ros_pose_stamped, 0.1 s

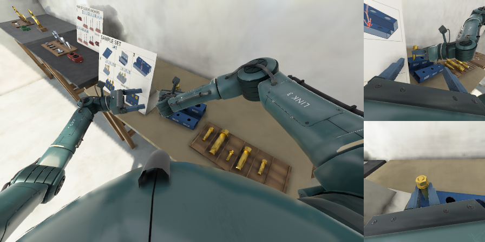R 638 -65 99, 88 -29 -37, -31 -95 0, 18. L 572 105 130, 15 -99 -6, -99 -15 0, 98. Base. Head -9 52. Camera 104 -11 527, 61 -9 -78, -15 -99 0
right_pose: {position: {x: 0.6381, y: -0.0653, z: 0.0987}, orientation: {x: 0.817, y: -0.133, z: 0.555, w: 0.088}}
right_gripper: {position: 0.0176}
left_pose: {position: {x: 0.5715, y: 0.1053, z: 0.1297}, orientation: {x: 0.552, y: -0.474, z: 0.521, w: 0.447}}
left_gripper: {position: 0.0981}
base: {forward: 0.0000, left: 0.0000, turn_left: 0.000}
head: {pan: -0.149, tilt: 0.900}

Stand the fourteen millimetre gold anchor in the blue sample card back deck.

right_pose: {position: {x: 0.6362, y: -0.0640, z: 0.0776}, orientation: {x: 0.816, y: -0.133, z: 0.556, w: 0.088}}
right_gripper: {position: 0.0119}
left_pose: {position: {x: 0.5715, y: 0.1054, z: 0.1298}, orientation: {x: 0.552, y: -0.474, z: 0.521, w: 0.447}}
base: {forward: -0.0001, left: 0.0000, turn_left: 0.000}
head: {pan: -0.146, tilt: 0.898}
